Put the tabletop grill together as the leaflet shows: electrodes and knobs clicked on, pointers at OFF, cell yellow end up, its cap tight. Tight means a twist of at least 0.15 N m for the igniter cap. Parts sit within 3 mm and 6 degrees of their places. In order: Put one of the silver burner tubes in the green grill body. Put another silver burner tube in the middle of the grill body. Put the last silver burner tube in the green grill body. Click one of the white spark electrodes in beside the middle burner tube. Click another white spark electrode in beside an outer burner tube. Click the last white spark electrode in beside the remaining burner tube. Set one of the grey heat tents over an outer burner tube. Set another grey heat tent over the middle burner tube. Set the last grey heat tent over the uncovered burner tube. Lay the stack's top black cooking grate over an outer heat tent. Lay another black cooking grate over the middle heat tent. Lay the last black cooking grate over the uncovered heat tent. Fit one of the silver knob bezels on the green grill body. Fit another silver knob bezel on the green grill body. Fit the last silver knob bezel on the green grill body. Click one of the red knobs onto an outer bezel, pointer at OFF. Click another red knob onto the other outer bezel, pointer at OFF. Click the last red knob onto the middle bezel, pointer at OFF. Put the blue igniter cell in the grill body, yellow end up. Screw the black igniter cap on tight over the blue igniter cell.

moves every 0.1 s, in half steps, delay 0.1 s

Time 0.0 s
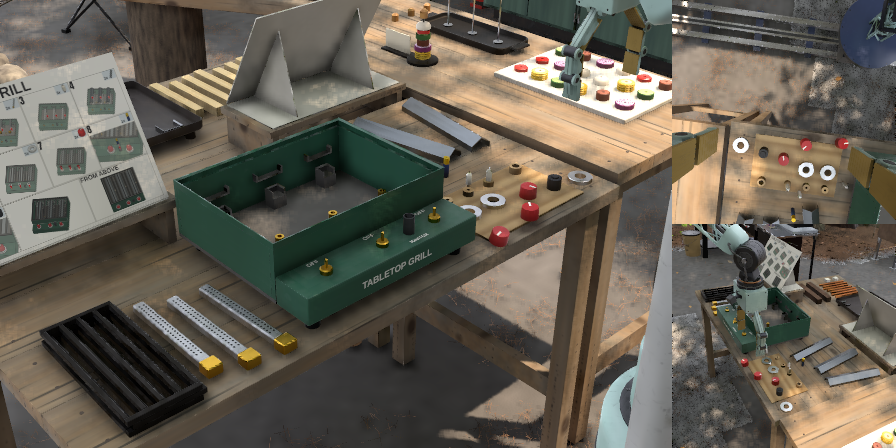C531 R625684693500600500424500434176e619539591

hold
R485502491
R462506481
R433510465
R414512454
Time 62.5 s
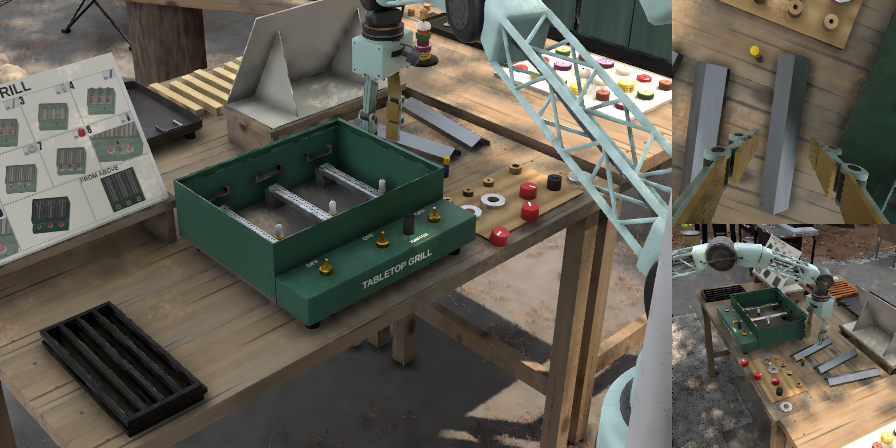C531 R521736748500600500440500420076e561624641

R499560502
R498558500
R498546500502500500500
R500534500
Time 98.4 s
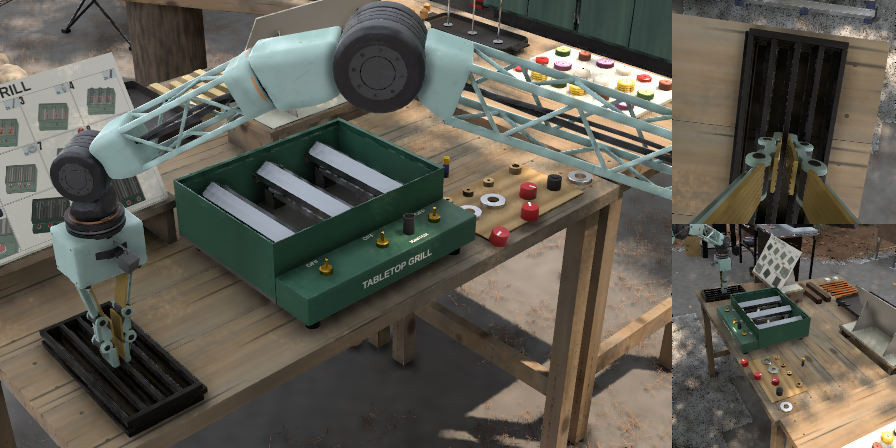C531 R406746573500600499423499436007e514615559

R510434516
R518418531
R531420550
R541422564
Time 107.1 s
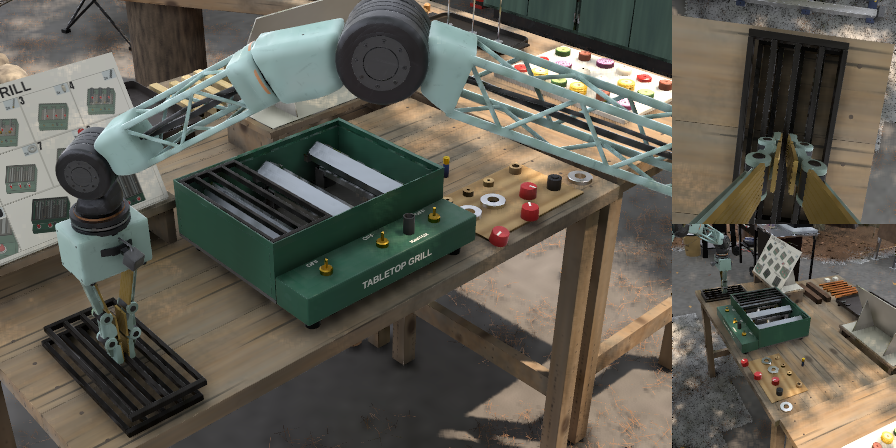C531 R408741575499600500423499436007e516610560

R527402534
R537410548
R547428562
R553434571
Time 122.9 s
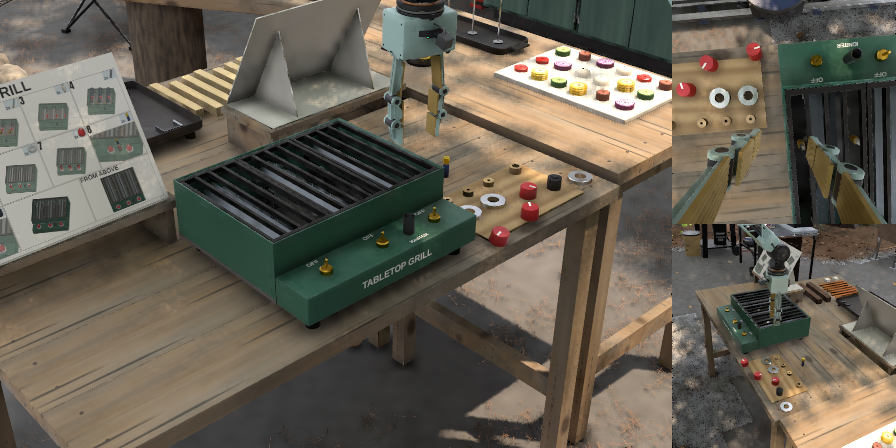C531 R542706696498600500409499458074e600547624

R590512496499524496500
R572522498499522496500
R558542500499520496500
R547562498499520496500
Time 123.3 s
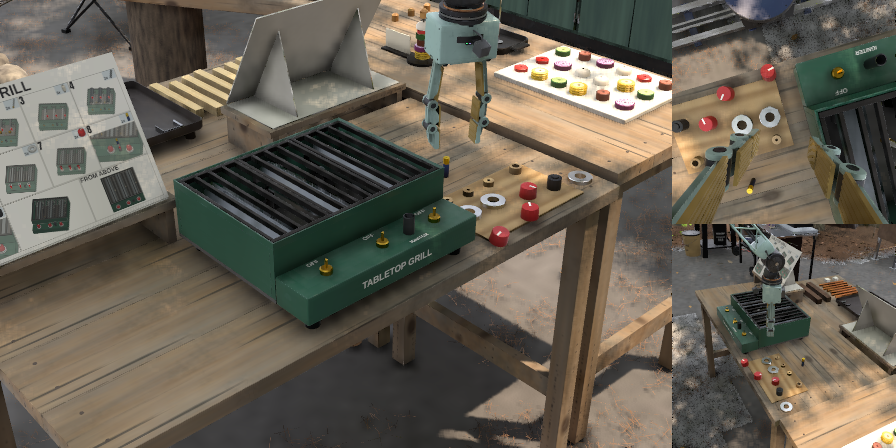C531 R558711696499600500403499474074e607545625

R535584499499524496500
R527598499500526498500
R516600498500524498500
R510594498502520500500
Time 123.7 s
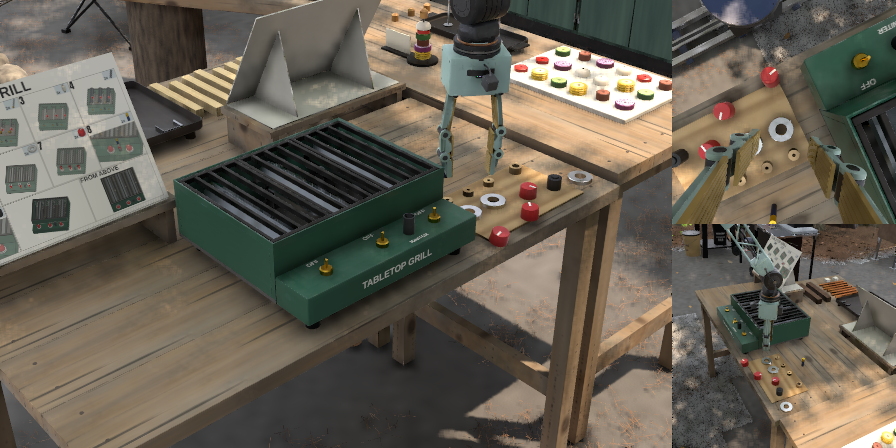C531 R564731695500600499400500492074e604554635

R504574499502512500500
R502548500502506500500
R500522500
hold
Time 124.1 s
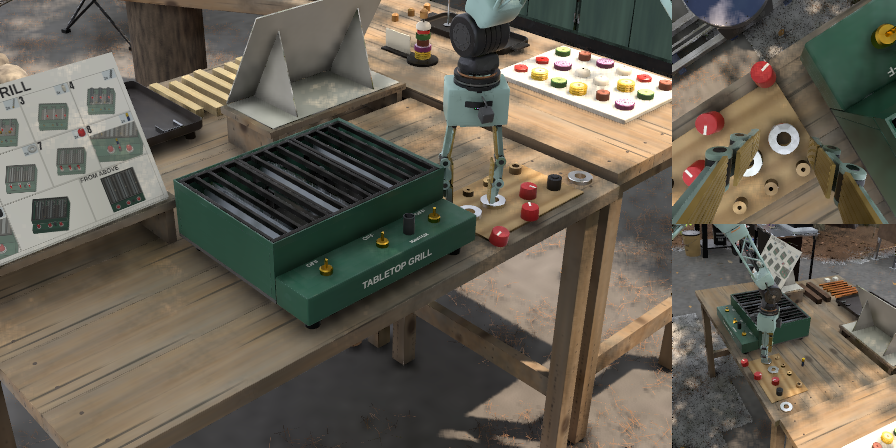C531 R565742695500600499400500499074e601560640

hold
hold
R500518502
R500534502
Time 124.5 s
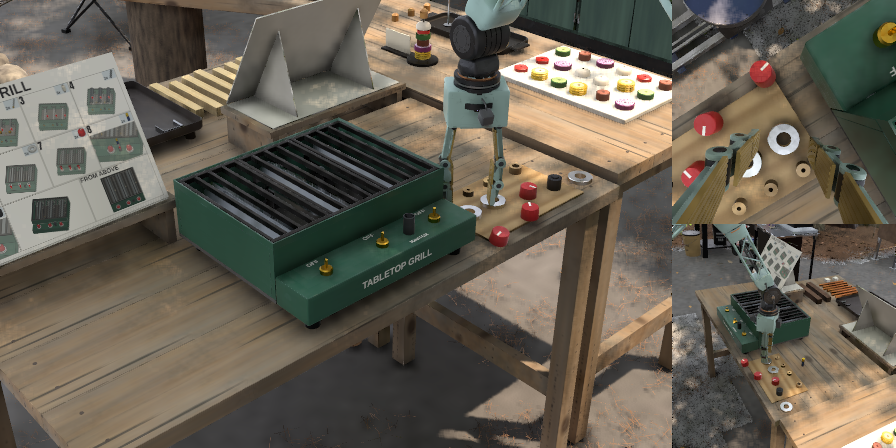C531 R565743695500600500400500498074e600561641

R500540502
R500528500
R500514500
hold
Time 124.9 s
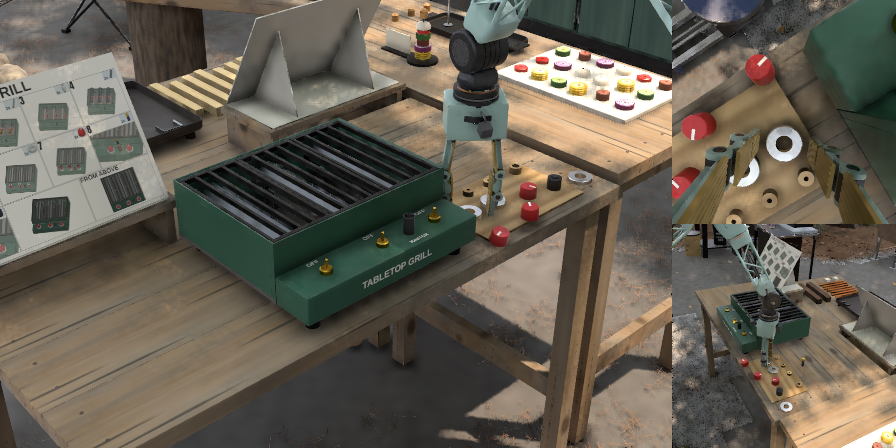C531 R565750696500600500400500498074e598565644

hold
R500500500500500500460
R500500500500500500460
R500500500500500500460
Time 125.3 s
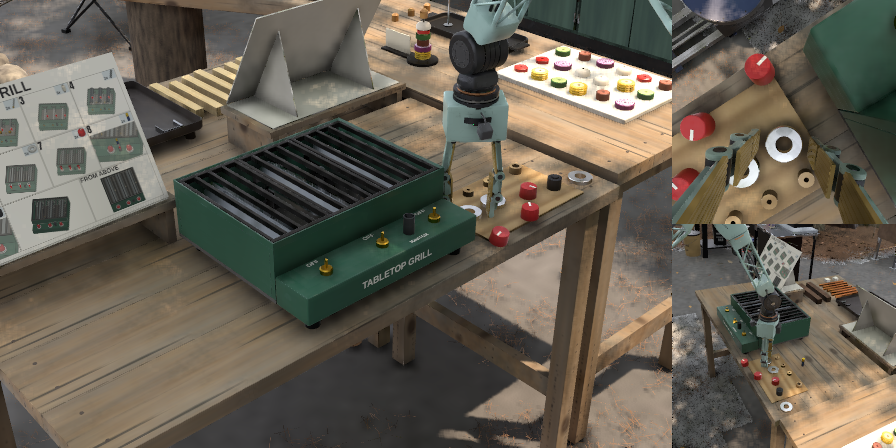C531 R565750696500600500400500498070e598565644

R500500500500500500460
R500500500500500500460
R500500500500500500490
R500500500500500500490
R500500500500500500490
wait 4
R500482500
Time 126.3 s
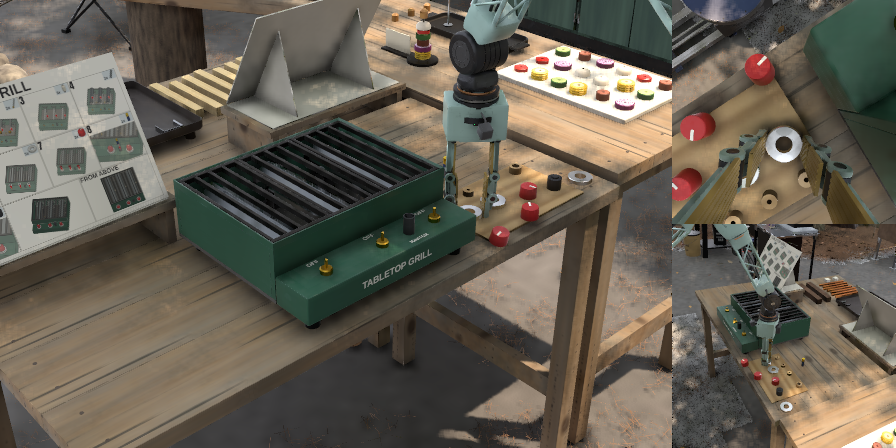C531 R565750695500600500400500498052e598565644

R500458500
R500428498500496500500
R497412497500492500500
R496400491498488499500
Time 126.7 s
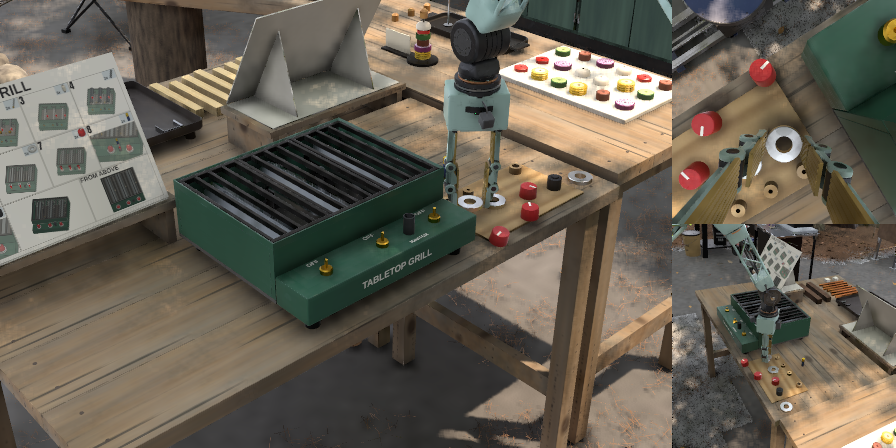C531 R565739695500600501400500497052e602556637

R493398487498486499500
R489404480498486499500
R483412475498488499500
R480426468498488499500
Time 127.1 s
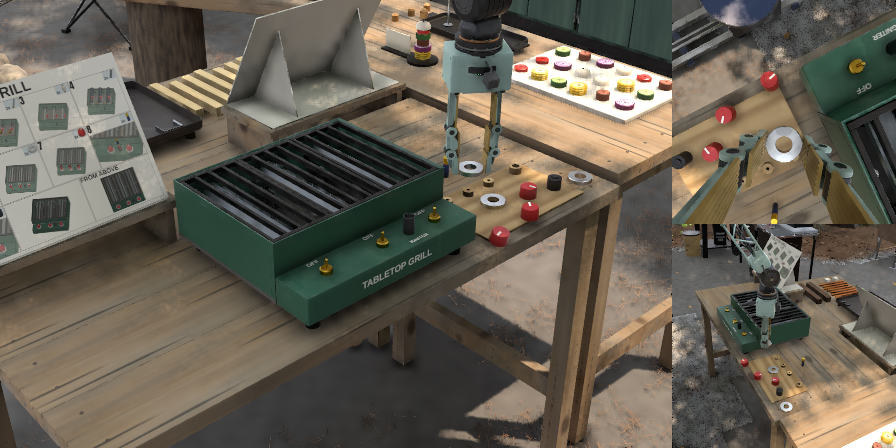C531 R563718692500600501401500487052e607544625

R476442461498488499500
R472462454498490500500
R468478446498490500500
R463496435498488500500
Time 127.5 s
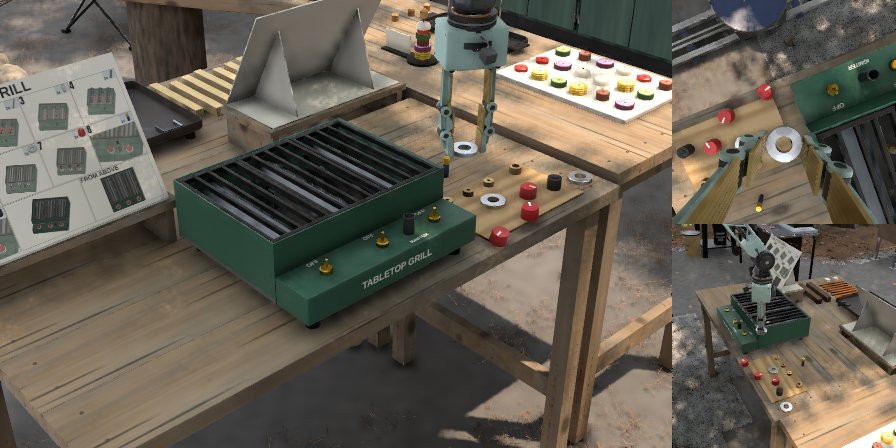C531 R558707683500600501402500479052e607538615

R456508424498486500500
R452518417498486500500
R455526419498486500500
R462540433496488501500
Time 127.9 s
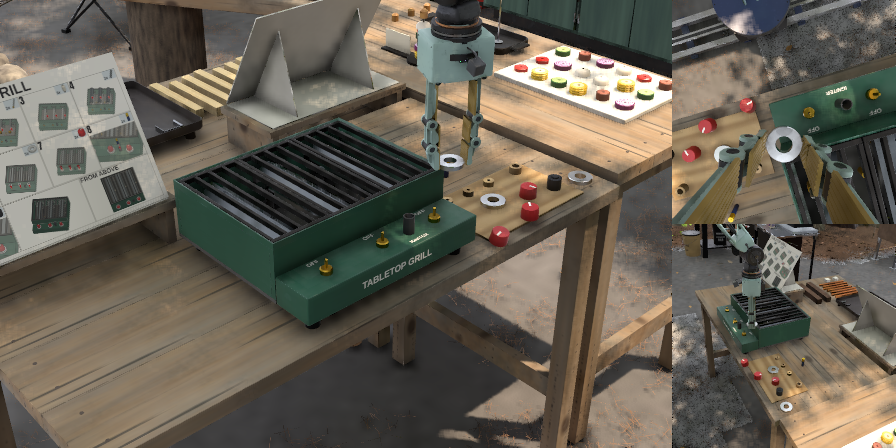C531 R548709667500600501405501469052e600537607

R474550453496492501500
R483550475
R495540489
R500522498
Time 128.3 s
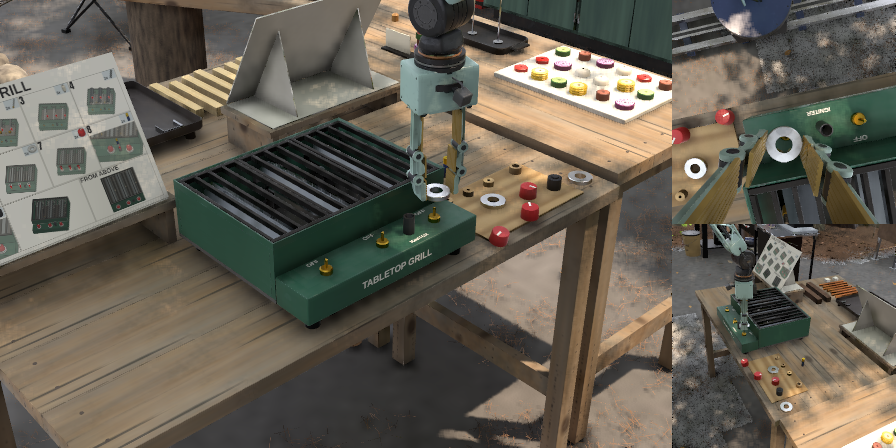C531 R543718658501600500406501465052e595540608

hold
hold
hold
hold
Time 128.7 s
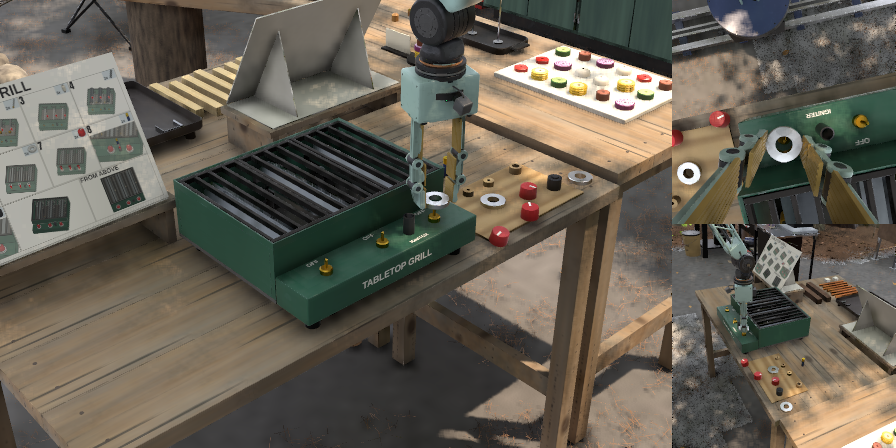C531 R543721658500600500406500465052e594542609

hold
R500518500
R500536500500498500500
R498540500
R500530500
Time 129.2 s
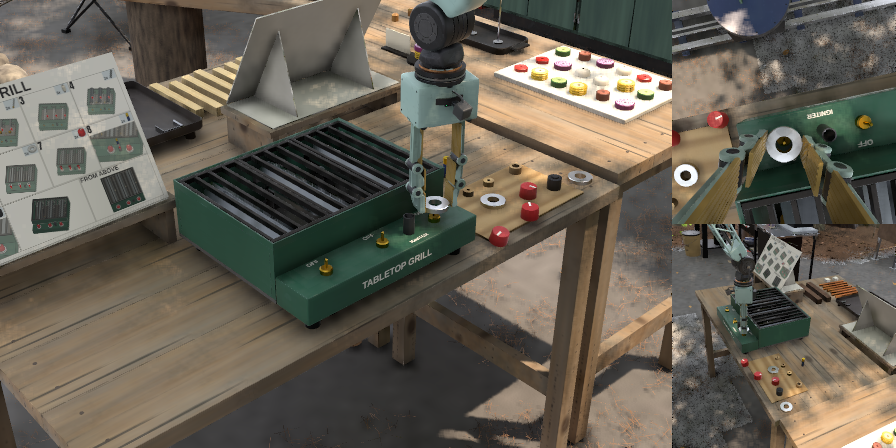C531 R543726658500600499407500464052e591545612

R500522500
R500520500
R500512498
hold
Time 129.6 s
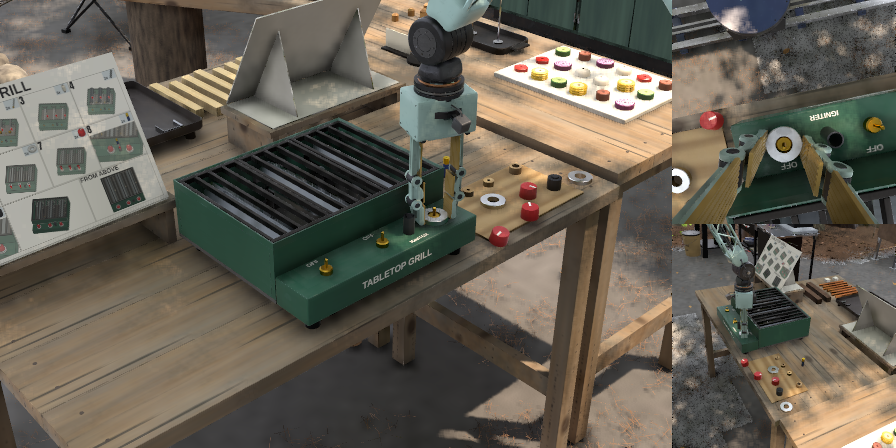C531 R543730658500600499407500464052e589547613

R500502500
hold
R500502500500500500515
R500502500500500500514
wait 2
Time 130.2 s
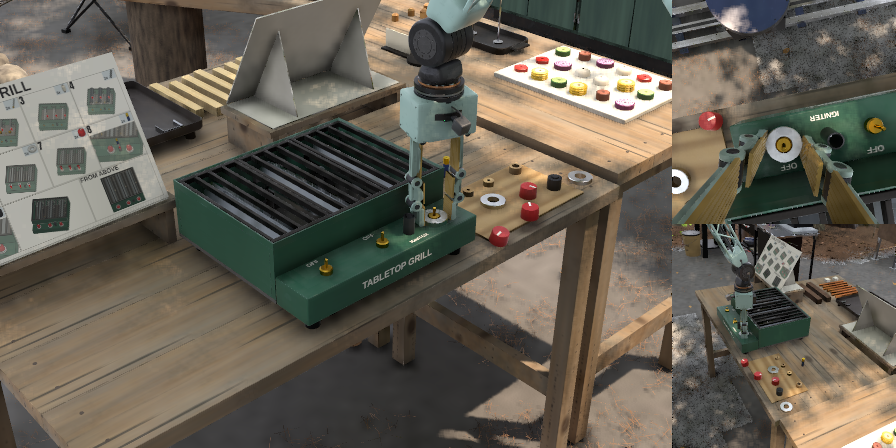C531 R543730658500600500407500464057e589547613

hold
hold
R500496500
R500480500
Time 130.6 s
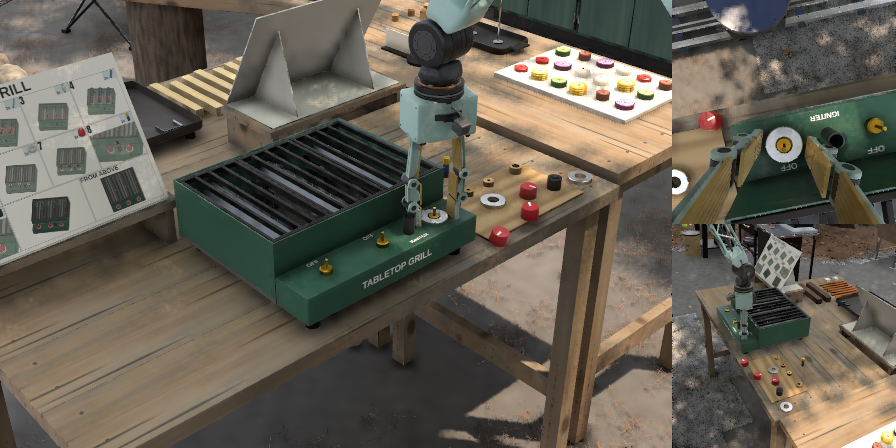C531 R543730658500600500407500464066e589547613

R502458501
R505432505
R507418513500500500508
R516420523
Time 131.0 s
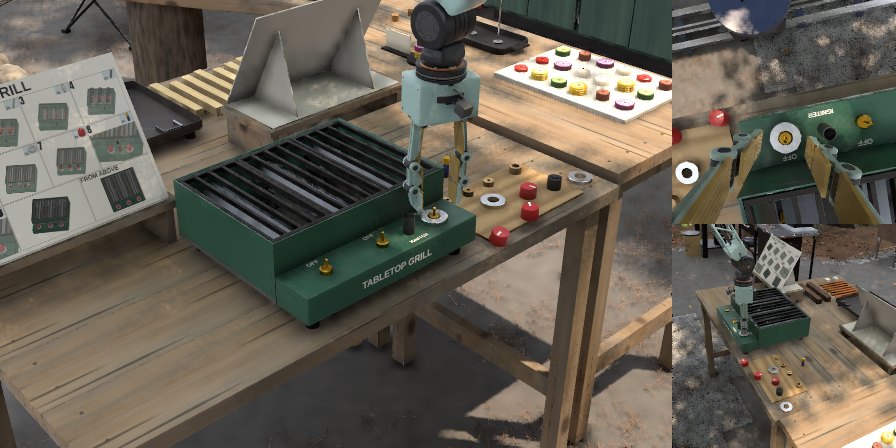C531 R544717659500600500407500464066e596540608

R523432535
R532452546
R538468552
R545486563
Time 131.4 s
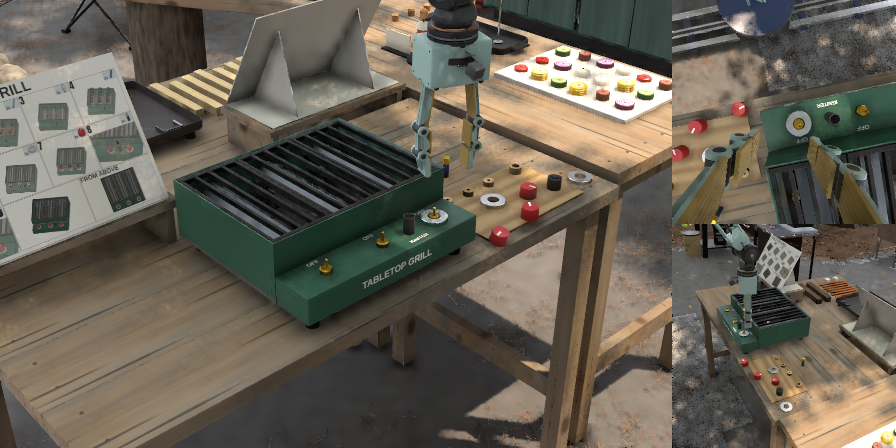C531 R550706668499600500407499464074e604535608

R551498570
R555514577
R558526582
R560538582
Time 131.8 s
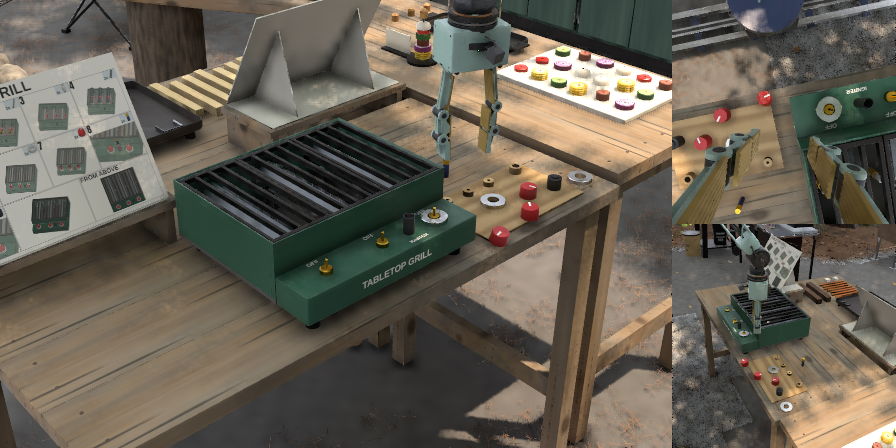C531 R562708684499600499407499464074e610539618

R557546580
R554554573
R546560567
R538568552
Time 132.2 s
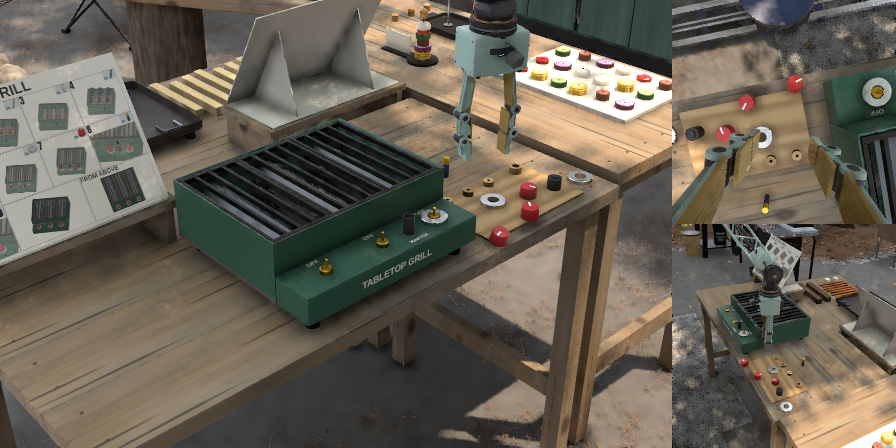C531 R573719700499600498407499464074e613547632

R532578544
R525584533
R516584523
R507568513
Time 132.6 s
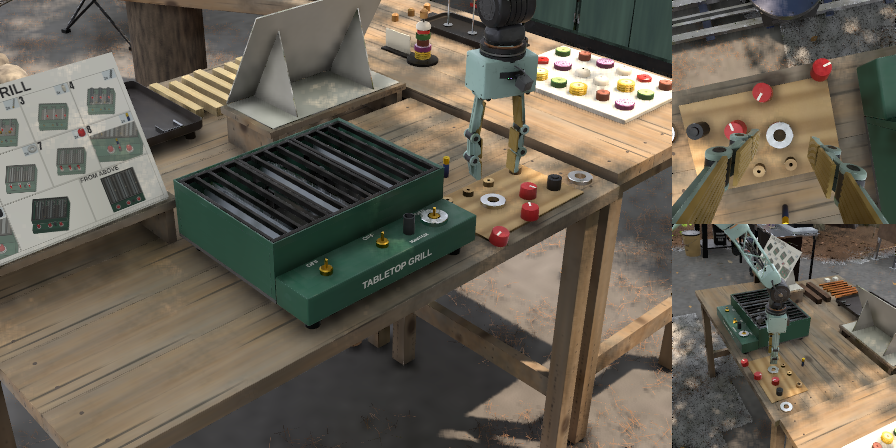C531 R579736707500600498407499464074e612558644

R503548505
R502524500
hold
hold
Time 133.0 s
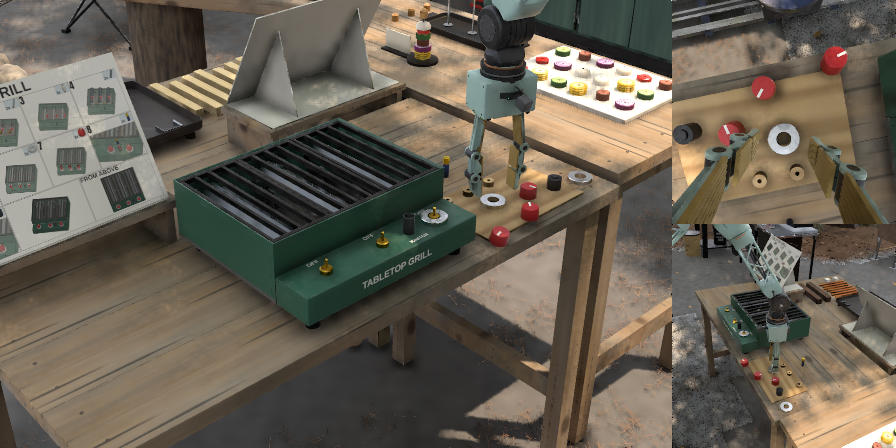C531 R579743708500600499407500464074e610562648

hold
R500518500
R500536500500502500500
R499540502
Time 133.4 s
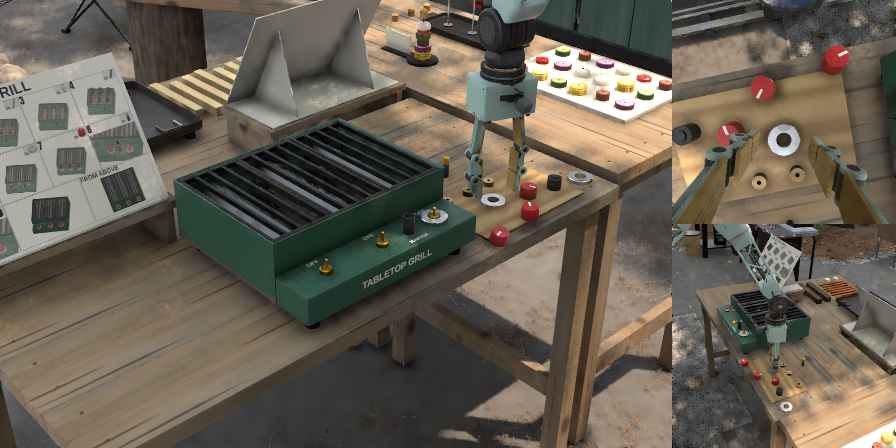C531 R579746708500600500407500464074e609564649

R500528500
R500514500
hold
hold
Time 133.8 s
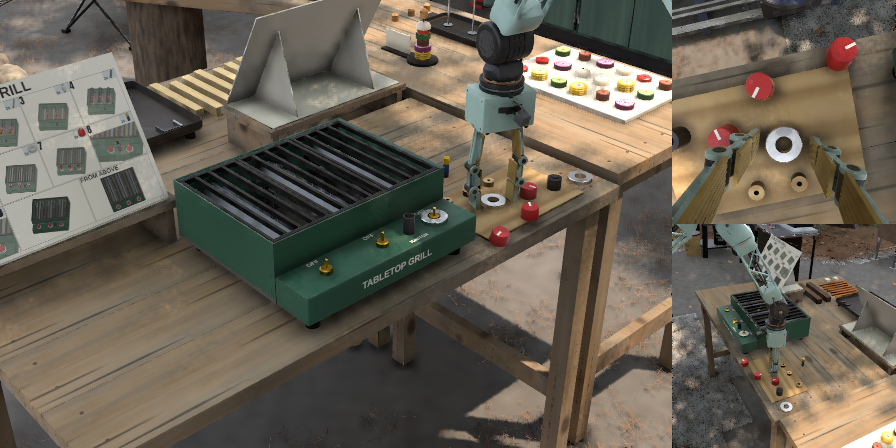C531 R579750708500600499406500465074e608567651

R500498500502500500460
R500500500502500500460
R500500500500500500460
R500500500500500500460
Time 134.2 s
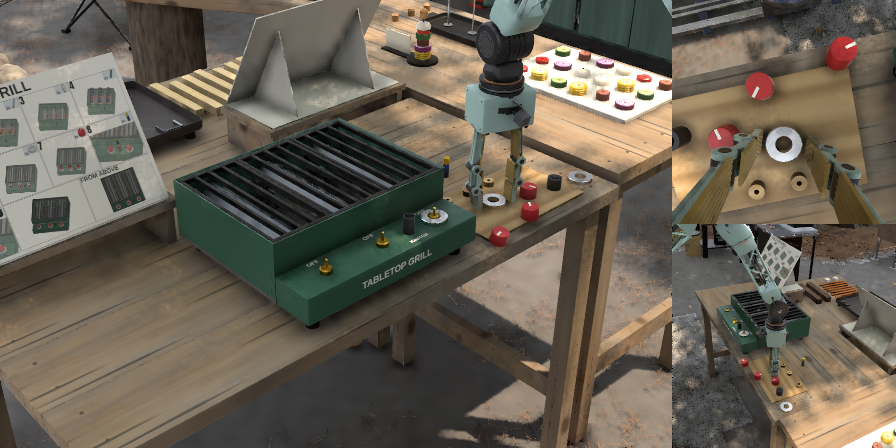C531 R579750708500600500406500465052e608566651

R500500500500500500460
R500500500500500500490
R500500500500500500490
R500500500500500500490
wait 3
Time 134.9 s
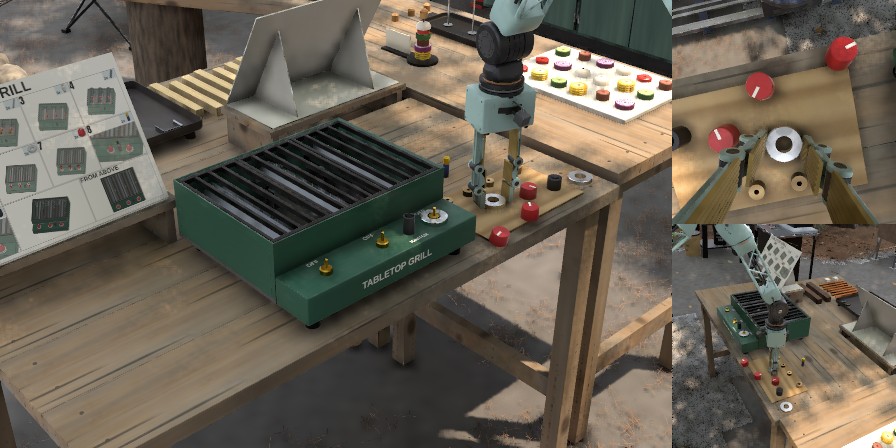C531 R579750708500600500406500465052e608566651

hold
R500482500
R500460500
R497432497
R494416491
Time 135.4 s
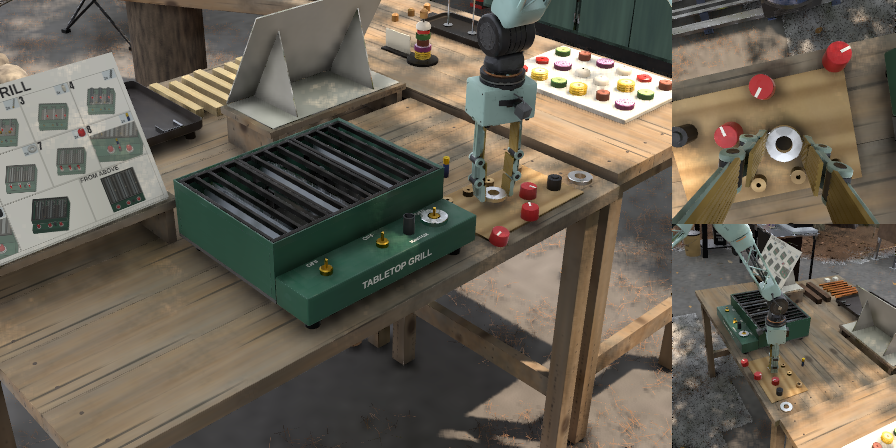C531 R579742708500600501406500465052e610561647

R485406481
R479406474
R471418466
R465428459
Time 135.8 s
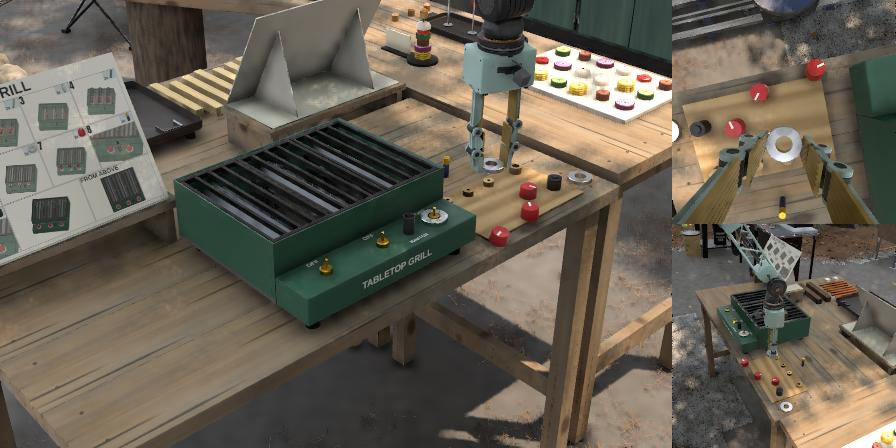C531 R575722703500600501406500465052e612549634

R459440451
R452448442
R444456434
R438464427
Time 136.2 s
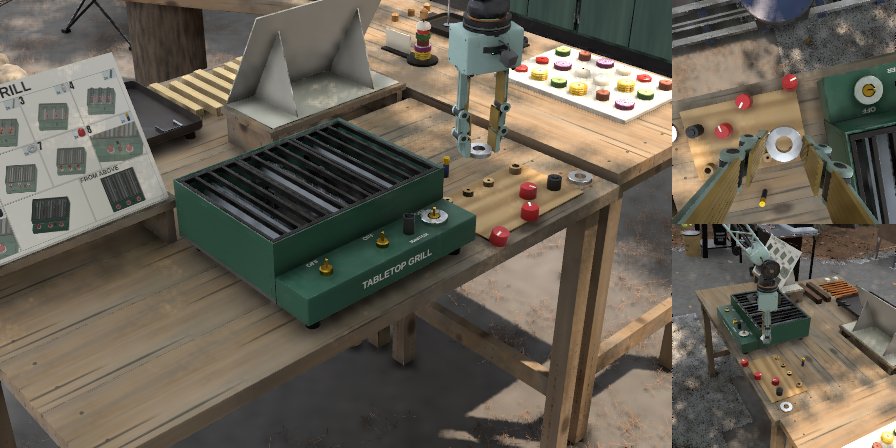C531 R565711691500600502406501465052e610541622

R433476422
R430484419
R428492417
R427496415
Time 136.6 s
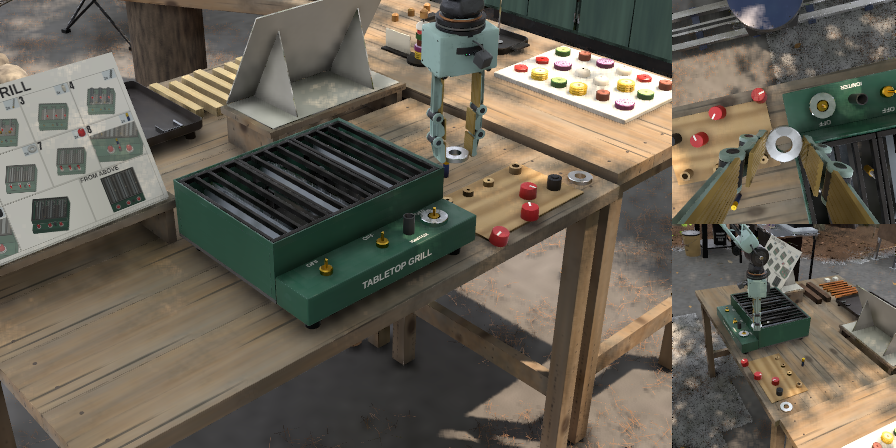C531 R550706674501600502406502465052e603537610

R427500415
R429506417
R429510417
R429514417
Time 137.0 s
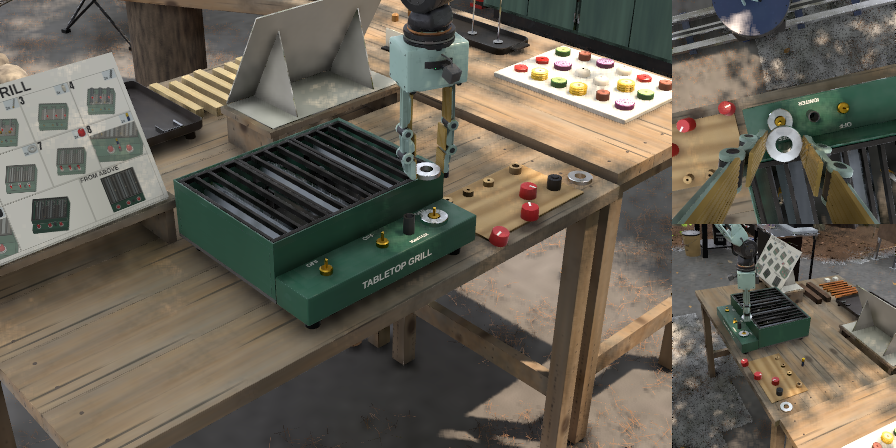C531 R535707656501600502406502465052e595537601

R432522418
R435530424
R445540436
R456544449
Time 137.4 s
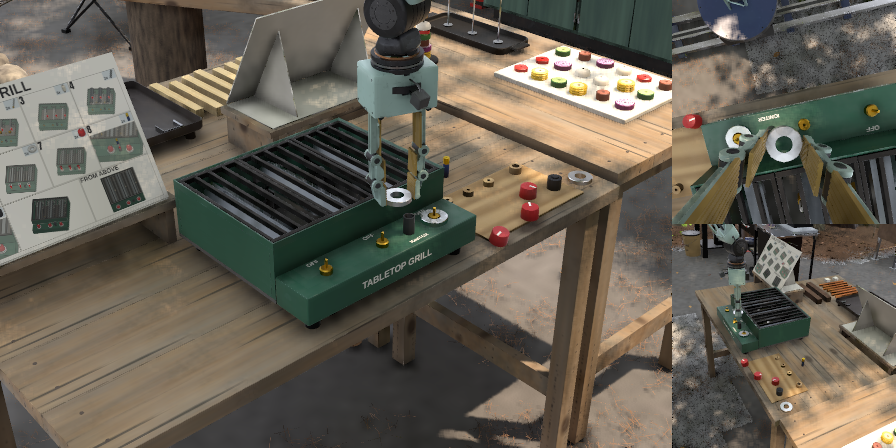C531 R521713640502600501406502465052e585540595

R473546468
R488540485
R497524495
hold
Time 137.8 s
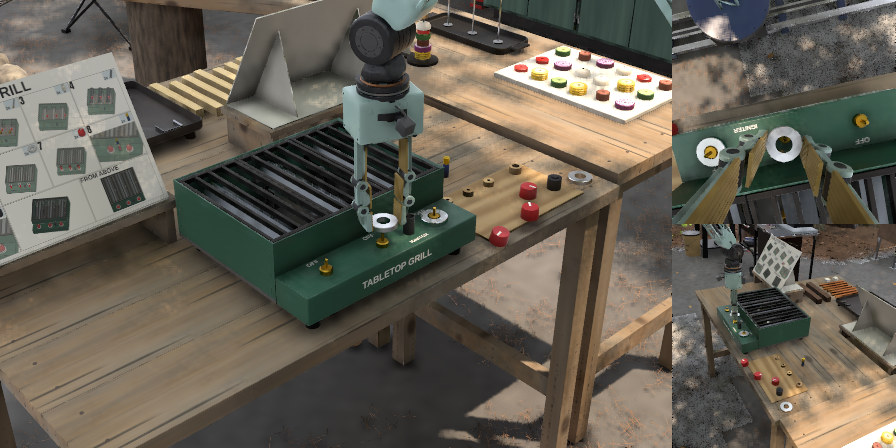C531 R518720636501600500406501465052e579543595

R500500500
hold
hold
hold
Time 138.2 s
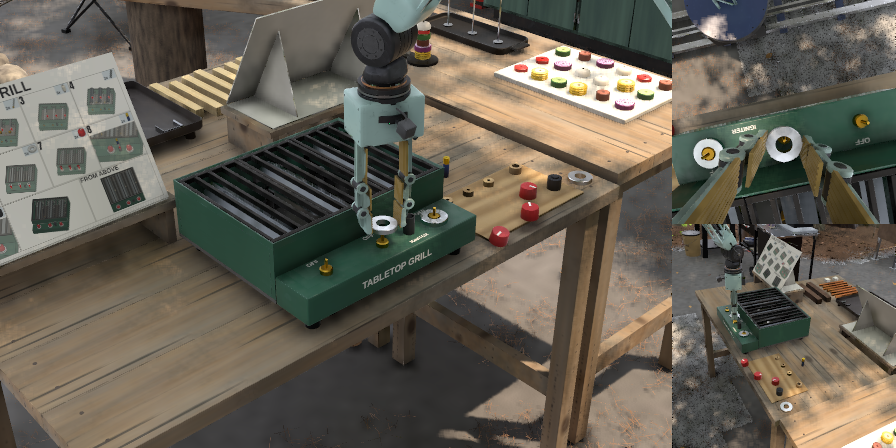C531 R518721636500600500406500465052e579544595

R500518500
R498536500
R498540500
R502530500
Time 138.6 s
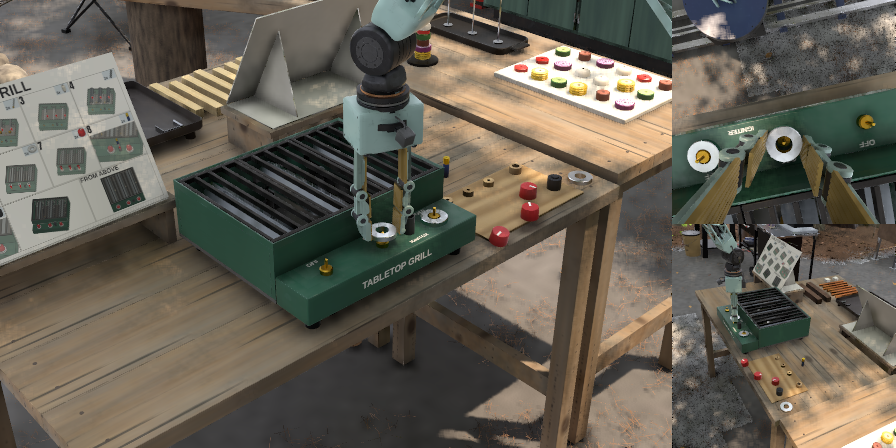C531 R517726636501600500406500465052e577546597

R502522500500498502500
R500520500
R500512500
hold
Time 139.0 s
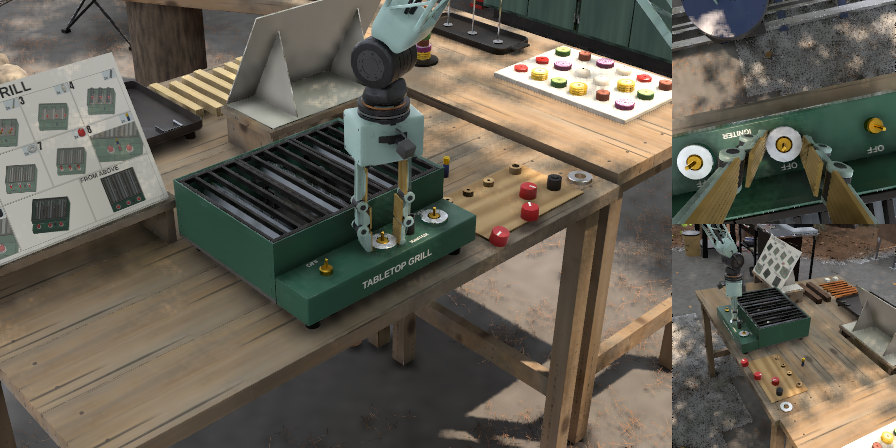C531 R517730636500600500407500464052e574549599

hold
R500502500500500500514
hold
hold
hold
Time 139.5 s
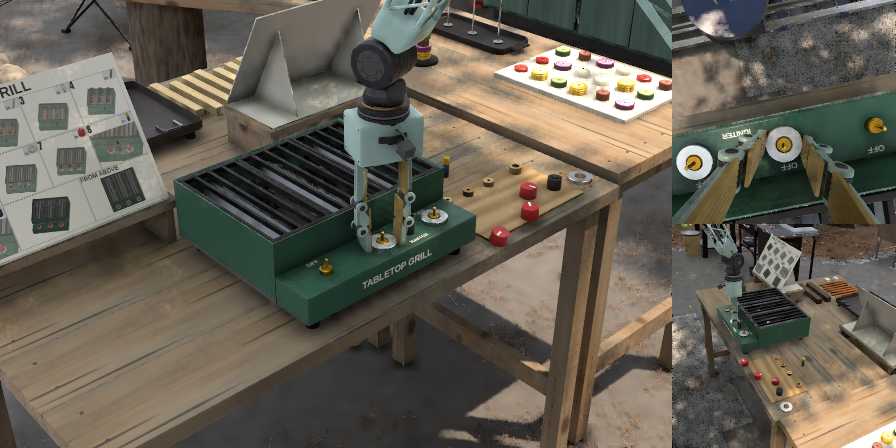C531 R517730636500600500407500464066e574549599

hold
hold
R500490500
R500472500
R505446503500502500500
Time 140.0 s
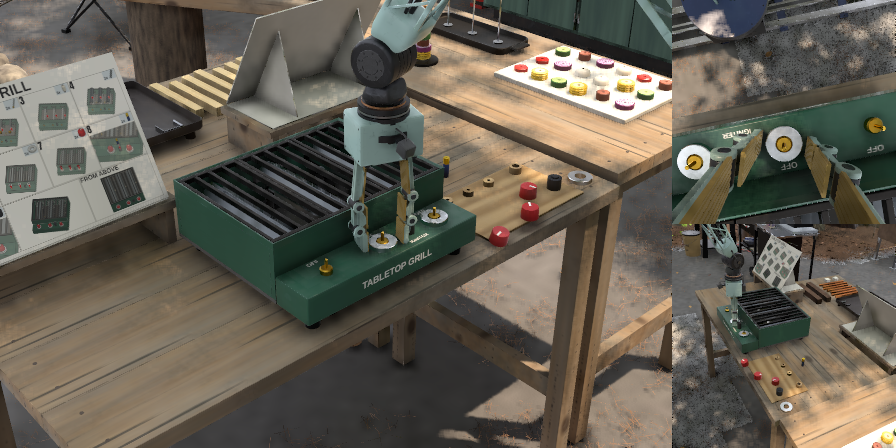C531 R517728636500600500407500464066e575548598

R510424508
R521414519500504500500
R535416532500508500500
R551430547500510498508
